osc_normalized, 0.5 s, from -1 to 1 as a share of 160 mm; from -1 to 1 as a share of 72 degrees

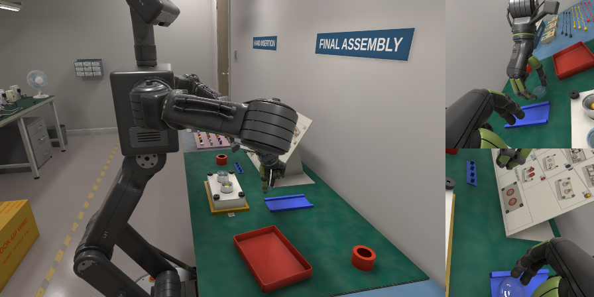R 395 -109 92, 1 0 -100, 58 81 1, 35, tips 15 20 124, 24 70 125, 6 69 125, -10 42 57, -22 41 51. L 343 83 159, 4 -32 -95, -45 84 -30, 68, tips 15 -5 125, 24 -88 125, 6 -89 125, -10 -40 66, -22 -39 59. Base. Camera 93 -901 564, 17 92 -37, 98 -18 -1

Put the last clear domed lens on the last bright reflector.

[-0.609, 0.311, 0.126, -0.006, 0.007, 0.199, 0.59, 0.000, 0.000, 0.000, 0.000, 0.000, 0.000, 0.000, 0.000, 0.000, 0.000, 0.000, 0.000, 0.000, 0.000, 0.000, 0.000, 0.000, 0.000, 0.000, 0.000, 0.000, -0.42, 0.000, 0.000, 0.000, 0.000, 0.000, 0.000, 0.000, 0.000, 0.000, 0.000, 0.000, 0.000, 0.000, 0.000, 0.000, 0.000, 0.000, 0.000]
